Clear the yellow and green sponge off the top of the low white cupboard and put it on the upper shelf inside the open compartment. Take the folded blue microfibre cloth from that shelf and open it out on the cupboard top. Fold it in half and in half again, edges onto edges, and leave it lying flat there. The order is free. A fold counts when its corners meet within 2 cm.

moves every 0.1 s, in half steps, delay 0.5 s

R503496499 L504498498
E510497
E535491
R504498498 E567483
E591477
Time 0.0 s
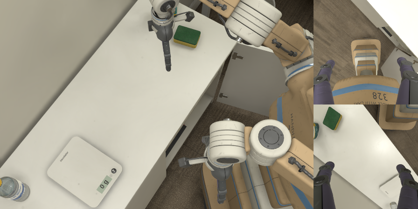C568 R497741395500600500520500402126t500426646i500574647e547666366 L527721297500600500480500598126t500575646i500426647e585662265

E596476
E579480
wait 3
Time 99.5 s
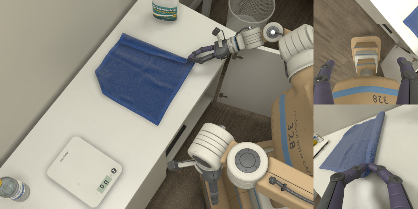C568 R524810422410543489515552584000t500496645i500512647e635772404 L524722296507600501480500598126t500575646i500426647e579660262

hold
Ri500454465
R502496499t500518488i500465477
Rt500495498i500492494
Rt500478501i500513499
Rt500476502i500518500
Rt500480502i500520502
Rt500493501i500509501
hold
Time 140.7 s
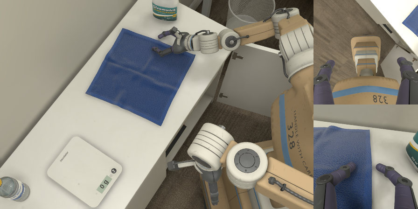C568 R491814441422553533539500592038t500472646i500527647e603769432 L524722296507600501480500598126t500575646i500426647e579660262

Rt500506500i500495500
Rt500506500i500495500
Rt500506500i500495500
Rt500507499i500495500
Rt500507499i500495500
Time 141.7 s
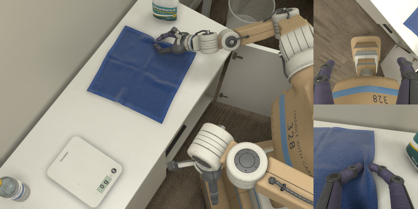C568 R491814441422553533539500592008t500488646i500513647e603769432 L524722296507600501480500598126t500575646i500426647e579660262

Rt500517493i500477488
Rt500529483i500461473
Rt500535476i500452461
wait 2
R501476494502500503500
R499454487504500507500
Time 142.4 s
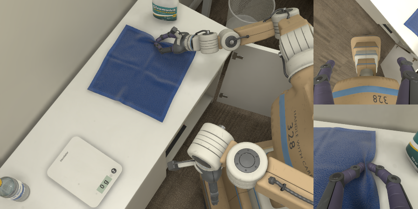C568 R491814441422553533539500592001t500493646i500510648e603769432 L524722296507600501480500598126t500575646i500426647e579660262

R493434478506498510500
R490428473511496510500e492498503
R485426462519492507500e481502500
R480428449527488504500e470512493
R474434436532486501500e457528480
R471444428532484499500
R465460418533482493500
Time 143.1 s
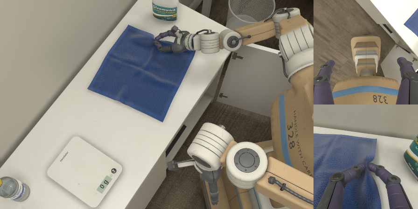C568 R490804438419548534539499592001t500493646i500510648e603768432 L524722296507600501480500598126t500575646i500426647e579660262

R463476415534484490500
R462494410533484489500
R465508411531482485500
R466524417529482482500
R470538427524484482500
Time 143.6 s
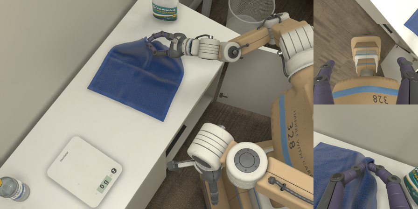C568 R483788423415539535527476593001t500493646i500510648e591776425 L524722296507600501480500598126t500575646i500426647e579660262

R474546436521486484500
R477548446519488485500
R484546456514492489500e478502473
R486544464509494492500
R492540472507494496500
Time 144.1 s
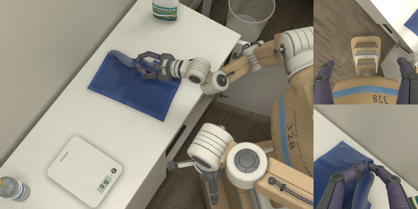C568 R472791401415541532509450586001t500493646i500510648e575785404 L524722296507600501480500598126t500575646i500426647e579660262

R495534477
R499518487502498499500
hold
R502498499
hold
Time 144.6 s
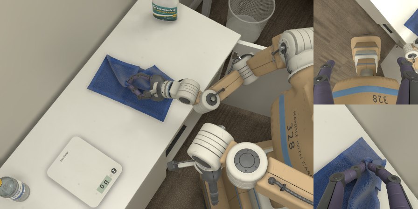C568 R467804389417545531496438579001t500493646i500510648e570787396 L524722296507600501480500598126t500575646i500426647e579660262

hold
Rt500532478i500453463
Rt500521486i500465476
Rt500497497i500494493
R502494499t500479500i500517499
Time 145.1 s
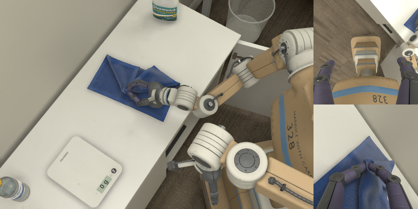C568 R466808387416545531495437578001t500493646i500510648e570787395 L524722296507600501480500598126t500575646i500426647e579660262

Rt500476501i500521500
Rt500478501i500523501
Rt500492501i500510501
Rt500500501
Ri500499500
Rt500502500
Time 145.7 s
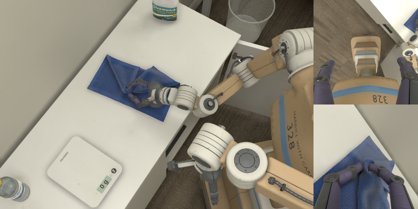C568 R466808387416545531495437578028t500476645i500521646e570787395 L524722296507600501480500598126t500575646i500426647e579660262

hold
R502494496
R501492494
R500486493
R499478491
R499470491491502501500
R498462494482504505500
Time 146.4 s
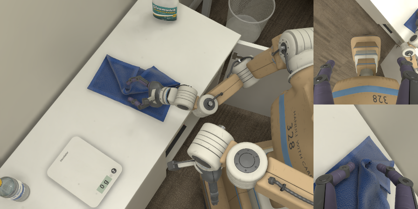C568 R466808387416545531495437578044t500470646i500530646e570787395 L524722296507600501480500598126t500575646i500426647e579660262

R502454503473508505500
R506450513465510505500
R513458535462510507500
R520470558462510507500
R525478569465508508500e566504541
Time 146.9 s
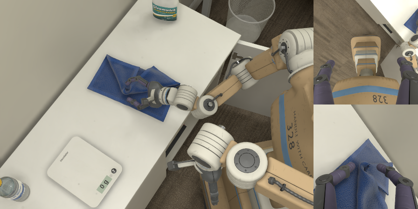C568 R465803385416546529496441580044t500470646i500530646e569787393 L524722296507600501480500598126t500575646i500426647e579660262

R527482573467508507500
R529484572467508507500e557510492
R531486571467508507500e534508490
R528490558473506505500
R518496540481504503500
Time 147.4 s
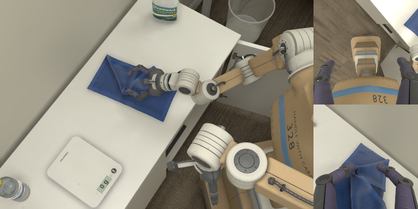C568 R468794394416550521506469595044t500470646i500530646e577787400 L524722296507600501480500598126t500575646i500426647e579660262

R511496521488502500500
hold
R502494499
hold
hold
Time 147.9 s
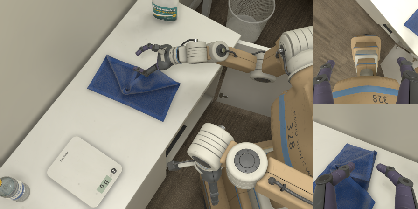C568 R474791411414550514514496599044t500470646i500530646e586789400 L524722296507600501480500598126t500575646i500426647e579660262

R519516500494502502500t500503500i500498500
R538538500487506501500t500505500i500490500
R555556501481510500500t500505500
R562568501478510500500t500505500i500495500
R549564499482508502500t500504499i500496499
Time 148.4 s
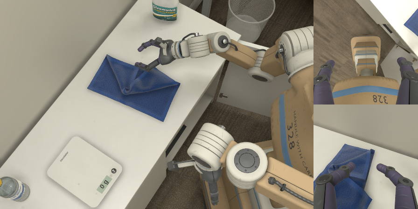C568 R475791413414550513514500599044t500470646i500530646e585788401 L524722296507600501480500598126t500575646i500426647e579660262

R533556500489506502500t500513496i500483494
R516542499t500504499i500494499
R506532498t500510497i500486495
R502516499500500500500t500495502i500508503
hold
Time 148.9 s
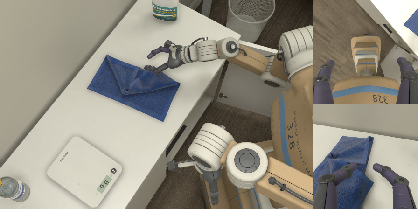C568 R486804413415552510521514597029t500476646i500522646e600790393 L524722296507600501480500598126t500575646i500426647e579660262

Rt500492503
Rt500495502i500508503
Rt500496501i500508502
Rt500504501i500499502
R502498499t500505500i500498501
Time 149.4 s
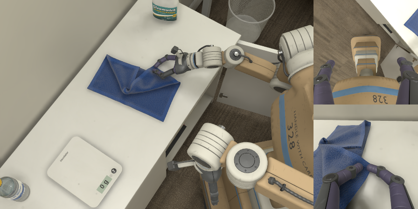C568 R489813414415551510522517596013t500483644i500513644e603790389 L524722296507600501480500598126t500575646i500426647e579660262

Rt500506500i500497501
Rt500507499i500496500
Rt500507499i500495500
Rt500506499i500495500
Rt500505500i500496500
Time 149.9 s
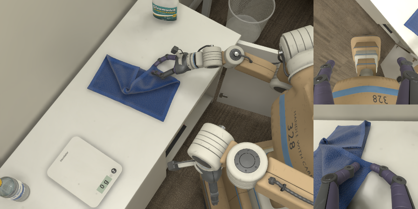C568 R489813414415551511522517596017t500482647i500516646e603790389 L524722296507600501480500598126t500575646i500426647e579660262

Rt500504500i500496500
Rt500504500i500496500
Rt500505500i500496500
Rt500505500i500495500
Rt500505500i500495500
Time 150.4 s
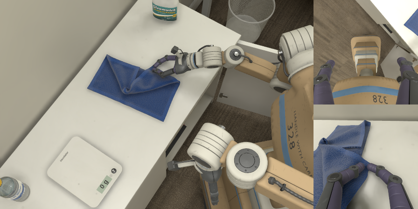C568 R489813414415552510522517596002t500491646i500509646e603790389 L524722296507600501480500598126t500575646i500426647e579660262

Rt500505499i500493499
Rt500507497i500491496
Rt500521488i500472483
Rt500531479i500458468
Rt500535474i500453459
Rt500534475
Ri500453460
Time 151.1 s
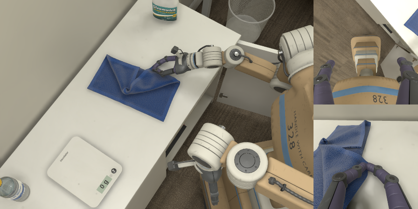C568 R489813414415552510522517596000t500496647i500506648e603790389 L524722296507600501480500598126t500575646i500426647e579660262

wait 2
Rt500531478i500455463
Rt500514489i500473481
Rt500489498i500503496
Rt500478500i500520499
Rt500479501i500524501
Ri500522502
Ri500511501
Ri500507501
R502494499
R502480499499502498500
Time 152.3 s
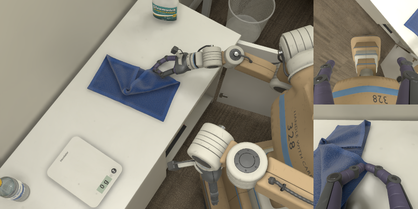C568 R489813414415552510522517596016t500482645i500514645e603790389 L524722296507600501480500598126t500575646i500426647e579660262

R504468495498508501500i500504501
R507464489497516502500i500499500
R508468483497522502500i500497500
R506474484497522502500
R507484489496516500500
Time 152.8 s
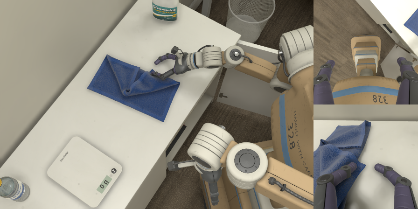C568 R489813413415552510522517596039t500473646i500528646e603790390 L524722296507600501480500598126t500575646i500426647e579660262

R504492495498508501500
Ri500499500
R502496499
hold
R503500498
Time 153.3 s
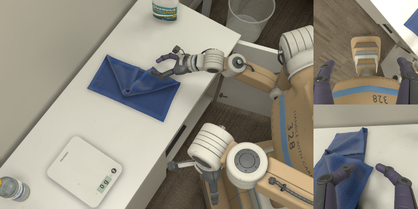C568 R490806411417551521536521591038t500473646i500528647e602791376 L524722296507600501480500598126t500575646i500426647e579660262

R503508498
R502516496501500497500
R502520496
R502520496
R502520496
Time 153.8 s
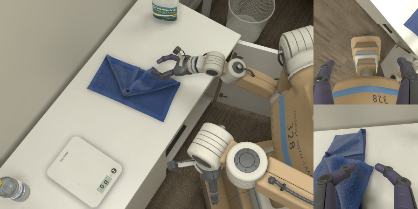C568 R490805411417551523538521590037t500473646i500527647e602790374 L524722296507600501480500598126t500575646i500426647e579660262

R502516496
R502506499500502500500
hold
R502496499
hold
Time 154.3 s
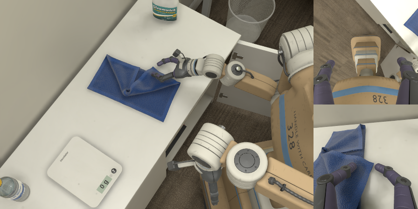C568 R491811410418552523538521590037t500473646i500527647e602790373 L524722296507600501480500598126t500575646i500426647e579660262

Rt500504500i500495500
hold
Rt500504500i500495500
Rt500504500i500495500
Rt500504500i500495500
Rt500504500i500495500
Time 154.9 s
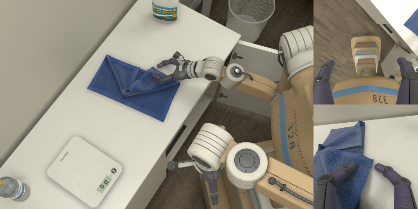C568 R491813410418552524539521590037t500473646i500526647e602790372 L524722296507600501480500598126t500575646i500426647e579660262

Rt500504500i500495500
Rt500504500i500495500
Rt500505500i500495500
Rt500505500i500495500
Rt500505500i500495500
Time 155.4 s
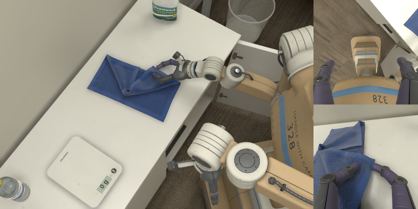C568 R491813410418552524539521590023t500479646i500519647e602790372 L524722296507600501480500598126t500575646i500426647e579660262

Rt500505500i500494500
Rt500505500i500494500
Rt500506500i500494500
Rt500507499i500493499
Rt500503499i500492499
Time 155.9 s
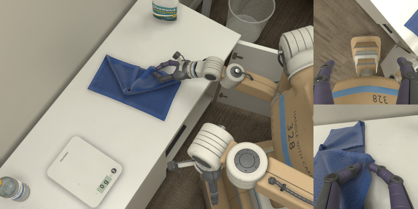C568 R491812410418552524539521590010t500485646i500512647e602790372 L524722296507600501480500598126t500575646i500426647e579660262

Rt500513494i500481491
Rt500526485i500464476
Rt500537476i500453460
Rt500537476i500453459
hold
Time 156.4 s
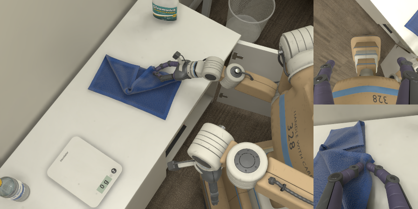C568 R491812410418552524539521590003t500488648i500507649e602790372 L524722296507600501480500598126t500575646i500426647e579660262

hold
R503480493e499500503
R505462485e503500508
R503456482e500500512
R502460485
R502474489
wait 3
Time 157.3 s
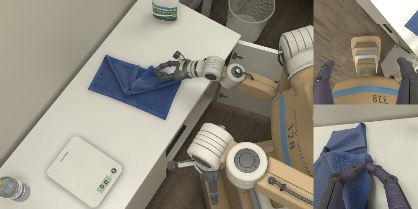C568 R491808408418552524539521590000t500490647i500506648e603790374 L524722296507600501480500598126t500575646i500426647e579660262

hold
R502512506
R499526513501498502500
R499534517
R500530514
R500516507
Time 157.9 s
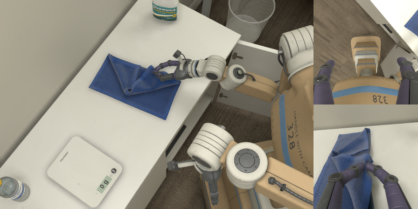C568 R491804406418552524539521590000t500490647i500506648e602790373 L524722296507600501480500598126t500575646i500426647e579660262

hold
hold
hold
Rt500532479i500457465
Rt500516490i500477484
